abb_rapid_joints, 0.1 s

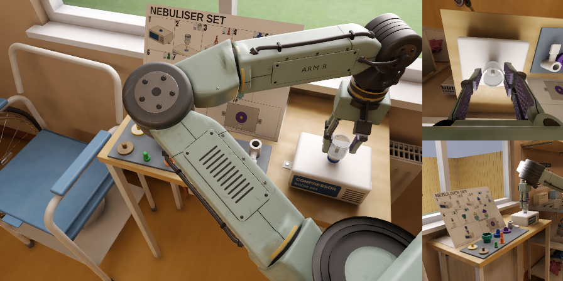R joints -14 110 71 128 -116 -92 -64, 422 -284 127, 1 0 -100, 81 59 1, 44. Torso joints 616. Camera 251 179 647, 53 -37 -77, -61 -79 -4
MoveAbsJ [-13.8,109.7,71.3,128.1,-116.2,-92.3,-64.0], vmax, fine, tool0;
g_MoveTo 44.4;
Set_torso [615.8];

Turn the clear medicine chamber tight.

MoveAbsJ [-13.7,109.6,71.2,128.1,-116.2,-92.2,-64.3], vmax, fine, tool0;
g_MoveTo 34.2;
